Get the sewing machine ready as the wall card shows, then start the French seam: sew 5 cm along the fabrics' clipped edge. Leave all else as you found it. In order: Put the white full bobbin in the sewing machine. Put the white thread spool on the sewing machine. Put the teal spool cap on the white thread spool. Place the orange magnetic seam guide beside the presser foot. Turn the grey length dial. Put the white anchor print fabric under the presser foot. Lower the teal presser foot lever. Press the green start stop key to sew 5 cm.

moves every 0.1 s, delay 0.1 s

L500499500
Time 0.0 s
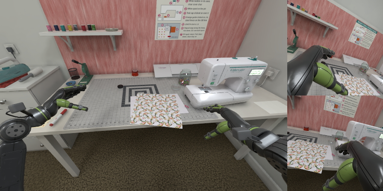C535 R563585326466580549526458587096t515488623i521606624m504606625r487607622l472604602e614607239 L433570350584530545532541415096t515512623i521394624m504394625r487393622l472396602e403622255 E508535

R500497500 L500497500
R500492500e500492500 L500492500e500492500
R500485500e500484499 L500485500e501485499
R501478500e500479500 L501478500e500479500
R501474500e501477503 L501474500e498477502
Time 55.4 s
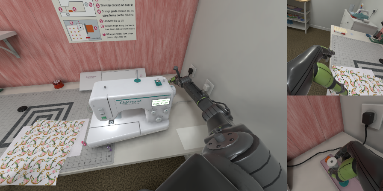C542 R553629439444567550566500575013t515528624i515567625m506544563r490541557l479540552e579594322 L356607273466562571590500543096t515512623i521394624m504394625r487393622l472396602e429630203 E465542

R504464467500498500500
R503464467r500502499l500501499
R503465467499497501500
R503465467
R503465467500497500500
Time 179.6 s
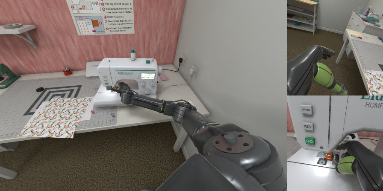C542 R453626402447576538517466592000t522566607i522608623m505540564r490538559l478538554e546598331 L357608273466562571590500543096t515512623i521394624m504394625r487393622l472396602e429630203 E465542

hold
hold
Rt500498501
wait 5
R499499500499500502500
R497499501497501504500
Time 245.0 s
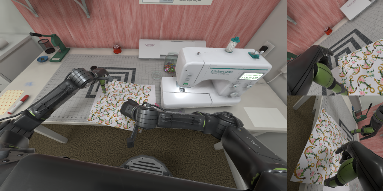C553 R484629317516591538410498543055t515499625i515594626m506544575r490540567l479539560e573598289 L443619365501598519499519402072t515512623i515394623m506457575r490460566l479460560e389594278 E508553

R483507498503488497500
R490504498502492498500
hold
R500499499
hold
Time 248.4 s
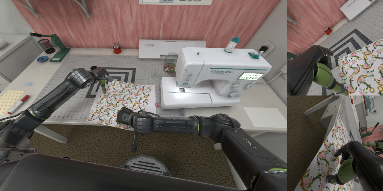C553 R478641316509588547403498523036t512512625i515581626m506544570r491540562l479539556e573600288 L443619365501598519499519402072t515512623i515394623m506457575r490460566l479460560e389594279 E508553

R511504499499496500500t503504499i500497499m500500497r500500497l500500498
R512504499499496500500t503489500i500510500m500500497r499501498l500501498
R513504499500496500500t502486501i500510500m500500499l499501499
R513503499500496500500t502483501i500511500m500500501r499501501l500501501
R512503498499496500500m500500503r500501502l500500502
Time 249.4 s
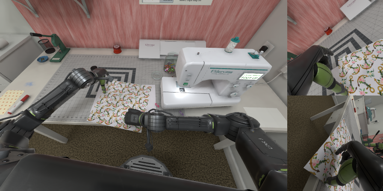C553 R487642315503588548400499509043t511507625i514587626m506544571r490541563l479539557e585596287 L443619365501598519499519402072t515512623i515394623m506457575r490460566l479460560e389594279 E508553

hold
Rr500500501
Rt503491500i500512500m500500501
Rt503490500
hold
Rl500500501
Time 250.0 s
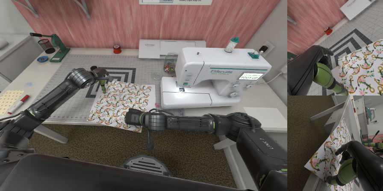C553 R487642315503588547400498509045t511507625i514591626m506544573r490540565l479539558e586595287 L443619365501598519499519402072t515512623i515394623m506457575r490460566l479460560e389594279 E508553

Rt505492500i500502500m500500501r500500501
Rt507491500
R503502499t508492499
Rt508493499i501501499
Rt508494499
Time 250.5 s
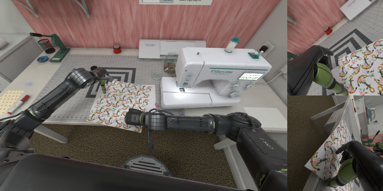C553 R487642315503588547400499509054t511500624i514594626m506544574r490540566l478539559e585595287 L443619365501598519499519402072t515512623i515394623m506457575r490460566l479460560e389594278 E508553

Rt509496500
hold
Rt509497500i500500501
hold
Rt510497500
Ri500499500
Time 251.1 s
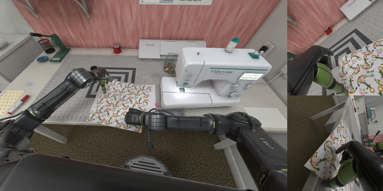C553 R487642315503588548400499509056t513498624i515595626m506544574r490540566l478539559e586595287 L443619365501598519499519402072t515512623i515394623m506457575r490460566l479460560e389594278 E508553

Rt510498500
Rt508498500i500501500
Rt503506501i500496501m500500499
Rt502511501i500491501m500500497r500500497l501500498
Rt502516501i500485501
Rt503517501i501485501m500500497r500500497l501501497
Rt503512500i501490500m500500497r500500497
Rt503506500i501497500m500500497l501500498
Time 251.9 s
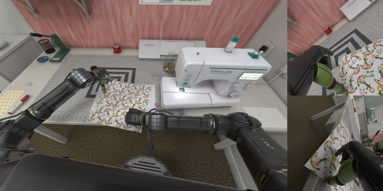C553 R487641315503588548400498509042t512508625i514585627m506544571r490540563l479540557e585595287 L443619365501598519499519402072t515512623i515394623m506457575r490460566l479460560e389594279 E508553

Rt503502500m500500497r500500497l500500498
Rt503499500i501503500m500500497r500500497l500500498
Rt504495500i501506500r500501498
Rt504494500i501507499m501500500r500501500
Rt504493500m500500502r500501502l500500501
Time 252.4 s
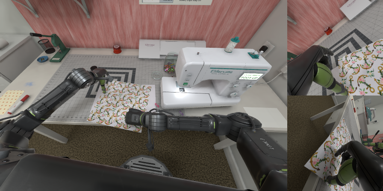C553 R487642315503588548400498509041t512509625i514586626m506544566r490541559l479540554e586595287 L443619365501598519499519402072t515512623i515394623m506457575r490460566l479460560e389594278 E508553

Ri501504499m500500503r500500503l500500502
Rt504493500i500503500m500500503l500499503
Rm500500503r500499502
Rr500500502
Rt504494500i500501500m500500502l501500501
Rm500500502r500500502
Rl500500501
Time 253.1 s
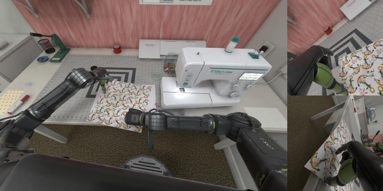C553 R487642315503588547400499509049t511505625i515593626m506544572r490541564l479539557e586595287 L443619365501598519499519402072t515512623i515394623m506457575r490460566l479460560e389594279 E508553

Rl500500501
hold
hold
hold
Rm500500501
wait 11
R502498499t504502500i500495500l500500501
R503492499499500501500t504506500i500491500
R506485496498501505500t503514500i501485500m500500497r500500498l500500499
R509482493497503509500t501518499i501482499r500500497l501500497
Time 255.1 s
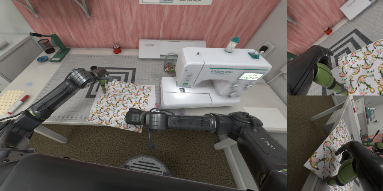C553 R488640315502589546400497509042t514508625i515586626m506544573r490540565l479539559e586594287 L443619365501598519499519402072t515512623i515394623m506457575r490460566l479460560e389594278 E508553

R513487489496504513500t500501500i500498500m500500501r500500502l500500501
R515493488495504515500t500507500i499495500
R517496488495504516500t500501500i499497500
R517497488495504516500t500503500i500495500
R516498488494504516500
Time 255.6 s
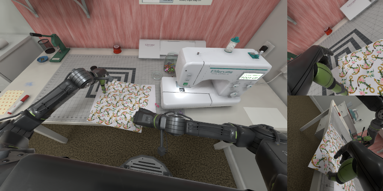C553 R495635309482590539405473518024t515520624i515574625m506544574r491540566l478539560e600596275 L443619365501598519499519402072t515512623i515394623m506457575r490460566l479460560e389594278 E508553

R516498488494505516500t501508499i501492499m500500499r500500499l501500499
R513498490496504513500t500501500i500498500m500500501r499500500l501500500
R507499494t501507499i501492499m500500499r500500499l500500499
Rt500498500i500503500m500500501r500500501l500500501
R500499500500500500500
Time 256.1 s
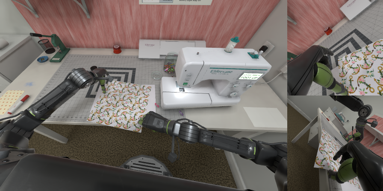C553 R500634304465587534414456526016t516524624i516567625m506543573r490540566l479539559e610597261 L443619365501598519499519402072t515512623i515394623m506457575r490460566l479460560e388594279 E508553

hold
hold
Rl500500499
Rr500500499
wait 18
R503499497499501503500
R506499495498502506500
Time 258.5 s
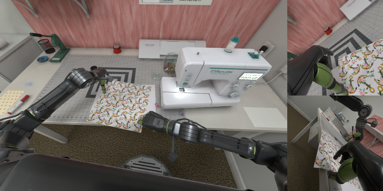C553 R500634304465588534414456526021t515522624i516572625m506543574r490540566l479539559e610597261 L443619365501598519499519402072t515512623i515394623m506457575r490460566l479460560e389594278 E508553

R510498492497502509500
R513499490496503512500
R512502491497504514500
R509506491499505515500
R504512492501505514500
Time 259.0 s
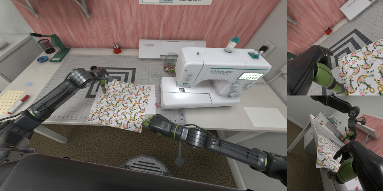C553 R504634301451582531425443534021t515522624i516572625m506543574r490540566l479539559e615598249 L443619365501598519499519402072t515512623i515394623m506457575r490460566l479460560e389594278 E508553

R501518494503505513500
R497520496505505512500
R496520497506505510500
R497516497505504507500
R498510498503503505500
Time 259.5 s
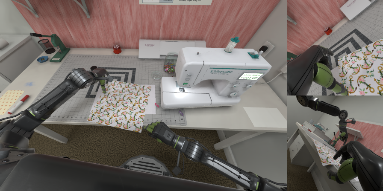C553 R504643298437566541445425536021t515522624i516572625m506544574r490540566l479539559e608609230 L443619365501598519499519402072t515512623i515394623m506457575r490460566l479460560e389594279 E508553

R499505499
hold
hold
R500499500
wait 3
R500499500
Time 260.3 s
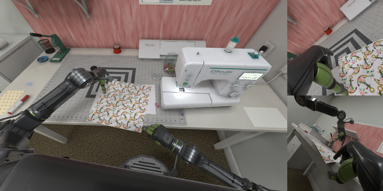C553 R503645298435562544449421535021t515522624i516572625m506544574r490540566l479539559e604612227 L443619365501598519499519402072t515512623i515394623m506457575r490460566l479460560e389594279 E508553

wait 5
R497500503
R492501506
R487502507
R485502506
R484500504
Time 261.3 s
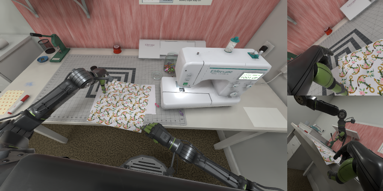C553 R499646300435562544449421535021t515522624i516572625m506544574r490540566l479539559e601614229 L443619365501598519499519402072t515512623i515394623m506457575r490460566l479460560e389594279 E508553

R484498502501500500500
R488499501
R492499501
R496499500
hold
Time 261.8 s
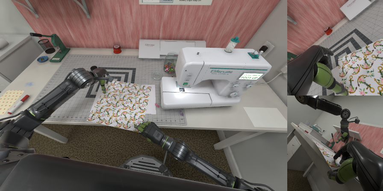C553 R492646302435562545449421534021t515522624i516572625m506543574r490540566l479539559e596618231 L443619365501598519499519402072t515512623i515394623m506457575r490460566l479460560e389594279 E508553

hold
R501499500
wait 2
Rt500503500i500498500
Rt500504500i500497500
Ri500497500
Rt499504500i499497500
Ri499497500
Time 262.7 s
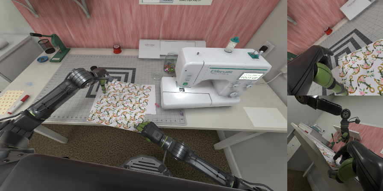C553 R492646302435562545449421534015t515526624i515569625m506543574r490540566l479539559e595618231 L443619365501598519499519402072t515512623i515394623m506457575r490460566l479460560e389594279 E508553

Rt500503500i500496500
Rt500503500i500496500
Rt500503500i500496500
Rt500503500i500496500
Rt500503500i500496500
Rt500503500i500496500
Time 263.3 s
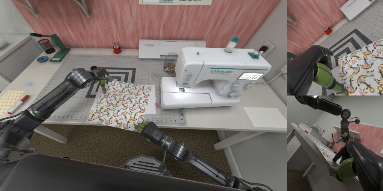C553 R492646302435562545449421534008t515531624i515563625m506543574r490540566l479539559e595618231 L443619365501598519499519402072t515512623i515394623m506457575r490460566l479460560e389594279 E508553

Rt500503500i501496500
Rt500503500i501495500
Rt500504500i501495500
Ri500496500
Rt500504500i500495500
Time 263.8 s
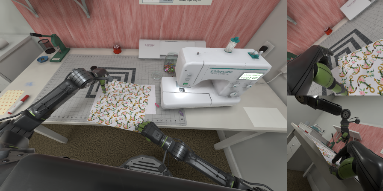C553 R492646302435562545449421534000t515535624i516557625m506543574r490540566l479539559e595618231 L443619365501598519499519402072t515512623i515394623m506457575r490460566l479460560e389594279 E508553

Rt500504500i500495500
Rt500504500i501495499
Rt500504500i501494498
Rt500505500
Rt500506500
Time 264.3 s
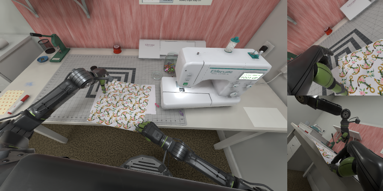C553 R492646302435562545449421534000t515539625i517552626m506543574r490540566l479539559e595618231 L443619365501598519499519402072t515512623i515394623m506457575r490460566l479460560e389594279 E508553

Ri500500501
Rt501511496i502491497m500500499
Rt502520491i503480492m500500497r500500497l500500498
Rt503529486i505471486l501500497
Rm500500497
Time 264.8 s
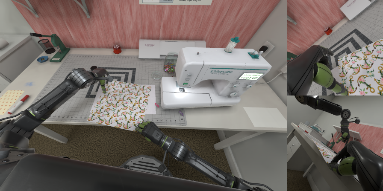C553 R492646302435562545449421534000t516540625i519552626m506544572r490540564l478539558e595618231 L443619365501598519499519402072t515512623i515394623m506457575r490460566l479460560e389594279 E508553

R501498499t502528487m500500497r500500497l501501497
Rm500500497
R500498500m500500497r500500497l500500498
R500498500m500500497r500500497l500500498
Rm500500497l500500498
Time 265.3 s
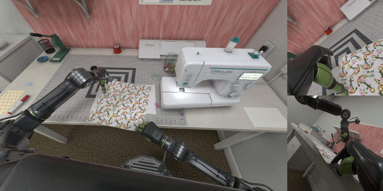C553 R491646302435562545449421534000t515541625i517552626m506544568r491540560l479540554e595618231 L443619365501598519499519402072t515512623i515394623m506457575r490460566l479460560e389594279 E508553

R501498500m500500497r499501497l500501498
Rm500500497l500501498
R501498499m500501498
Rm500501498r500501499l500501499
hold
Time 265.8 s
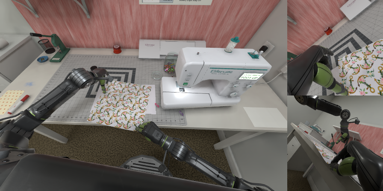C553 R492645302435562545449421534000t515541625i517552626m507544564r490541557l478541552e596618231 L443619365501598519499519402072t515512623i515394623m506457575r490460566l479460560e389594279 E508553

Rr500502499
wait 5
R502498500
R505497500500499500500
R508496500500497500500
R510495499500496500500
R512495500500496500500
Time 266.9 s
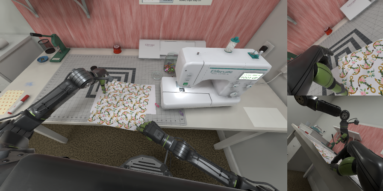C553 R493644302434562543448421533000t515541625i517552626m507545563r490543556l478542551e598616233 L443619365501598519499519402072t515512623i515394623m506457575r490460566l479460560e389594279 E508553

R512496501500496501500
R512497501500496501500
R512498501500496500500
R512499501500495500500
R512499501500495500500
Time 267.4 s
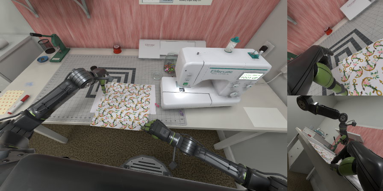C553 R500642302431561538446421529000t515541625i517552626m507545563r490543556l478542551e606610239 L443619365501598519499519402072t515512623i515394623m506457575r490460566l479460560e389594279 E508553

R510499501
R507499501500498500500
R504499500
hold
hold
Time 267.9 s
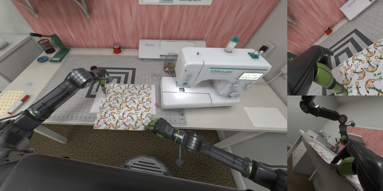C553 R504642303429561534445421526000t515541625i517552626m507545563r490543556l478542551e610605243 L443619365501598519499519402072t515512623i515394623m506457575r490460566l479460560e389594278 E508553

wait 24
R502499499
R503499500500499500500
R503500500
R503500500500499500500
hold
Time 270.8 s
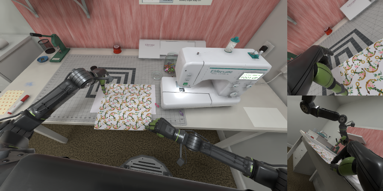C553 R505642303428561534444421526000t515541625i517552626m507545563r490543556l478542551e611604244 L443619365501598519499519402072t515512623i515394623m506457575r490460566l479460560e389594279 E508553

hold
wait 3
Rt503526489i504475488 Lt500492501i500515502
Rt501509496i501492496m500499503r500499502l500500501 Lt500488501i500519502
Rt500481501i498522502m500499508r500499504l501498505 Lt500485501
Rt500468500i498534500m500500508r500498509 Lt500488500i500505500
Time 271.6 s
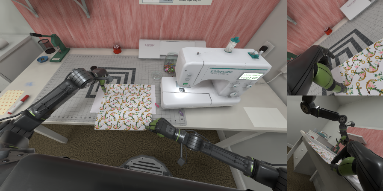C553 R505642303428561533444421525000t515540625i517553626m507544564r490542557l478542552e611604244 L443619365501598519499519402055t515503624i515410625m506457575r490460566l479460560e389594278 E508553

Rt501465499i499535499l501498506 Lt500494500i500505500m500500499r500500499l500501499
Rt500478499i499520498m500501503l500499504 Li500501500
Rt500491499m500499504r500500502l500500503 Lt500499500
Ri500501500 Li500498500
Lm500500501r500500501
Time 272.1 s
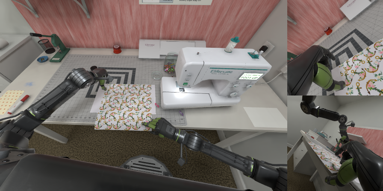C553 R505642303428561533444421525045t515506625i515588625m507544573r490541565l479539559e611604244 L443619365501598519499519402044t515495624i515414625m506457574r490460565l479461559e389594278 E508553

hold
Rt500501500
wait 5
R502499499
R506499497
R510499494
R515499491
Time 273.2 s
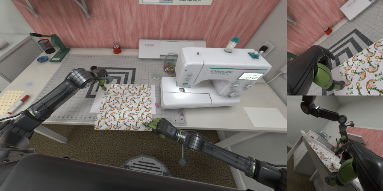C553 R507642302428561533444421525044t515506624i515588625m507543575r490541566l479539559e612603244 L443619365501598519499519402044t515494624i515413625m506457575r490460566l479461559e389594278 E508553

R518496490499501498500
R515486492497504495500
R510476494495507492500
R504471498494509490500
R499471502493510489500
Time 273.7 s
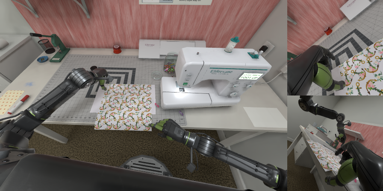C553 R514635299437570535440428534044t515506624i515588625m507543575r490541566l479539559e618596237 L443619365501598519499519402044t515494624i515413625m506457575r490460566l479461559e388594279 E508553

R495475509493510489500
R492481516492511490500
R489486524492513492500
R487491529492514493500
R486493531492513493500
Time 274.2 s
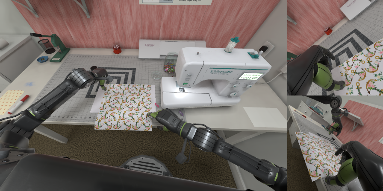C553 R511625307459584534438446557044t515506624i515588625m507543575r490541566l479539559e614601240 L443619365501598519499519402044t515494624i515413625m506457575r490460566l479461559e388594279 E508553

R485494531492513492500
R486494532492514492500
R487495533492514493500 L500500499
R488497534492513493500 L501502500498500500500
R489498535491513494500 L501505500497500500500
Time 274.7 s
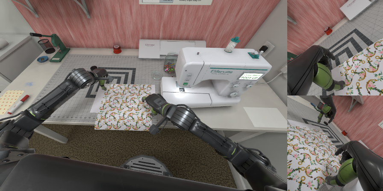C553 R504623325479594527449466579044t515506624i515588625m507543575r490541566l479539559e593613259 L443619365501598519499519402044t515494624i515413625m506457575r490460566l479461559e389594278 E508553

R490500538491513494500 L502509501495500501500
R492503540491513494500 L502511501494500501500
R495507542491513495500e467487532 L502512501494500500500
R497510544490513496500e469484530 L502511500494500500500
R499512545490512496500e469482527 L503511500493500501500
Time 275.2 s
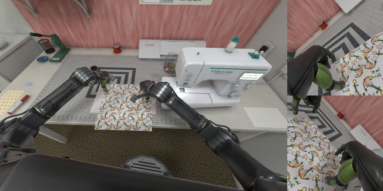C553 R500626347495599512468487594044t515506624i515588625m507543575r490541566l479539559e573610278 L444625365501600508499508400044t515494624i515413625m506457575r490460566l479461559e392595281 E508553

R500513543491511497500e470482524 L502511501493500501500
R501510534494509498500e476484518 L502508501495500501500
R501507522496506499500 L502505499497500500500
R501502510 L501501499
hold
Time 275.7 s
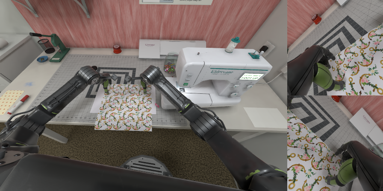C553 R499633365500600498483502599044t515506624i515588625m507543575r490541566l479539559e558601290 L444631365500600498499498400044t515494624i515413625m506457575r490460566l479461559e395596283 E508553

hold
hold
hold
R501506498 L501505501
R502512497 L501511502
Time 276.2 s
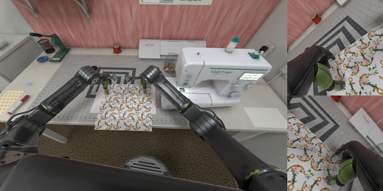C553 R499633365500600499483501599044t515506624i515588625m507543575r490541566l479539559e558600290 L444631366500600499499499400044t515494624i515413625m506457575r490460566l479461559e395596284 E508553

R502515497500501500500 L502515502
R502515498 L502515501
R501513498 L501513500
R501510499 L500510500
R501507499 L501507499
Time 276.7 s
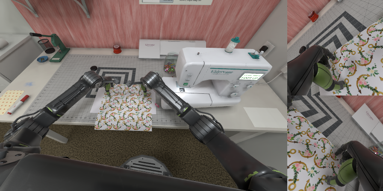C553 R500641364500600498484502599044t515506624i515588625m507543575r490541566l479539559e558603288 L445639367500600499499499400044t515494624i515413625m506457575r490460566l479461559e397599283 E508553

R501505499 L501505498
L501505498
R501505499
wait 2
Rt500511500i500488500 Lt500488500i500513500
R501504499i500487500 L501504499
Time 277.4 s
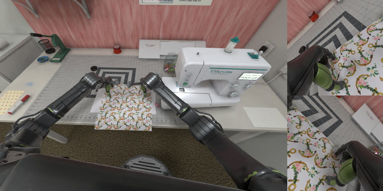C553 R499642365500600499484501599044t515506624i515587625m507543575r490541566l479539559e557604288 L445640368500600500499500400045t515494624i515413625m506457575r490460566l479461559e397600283 E508553

Rt500511500 Lt500488500
Rt501510500i501488500 Lt500490500i500512500
Rt501510500i501488500 Lt500491500i501500500
Rt501509500i501491500 Lt501491500
Rt500510500i500502500 Lt501490500
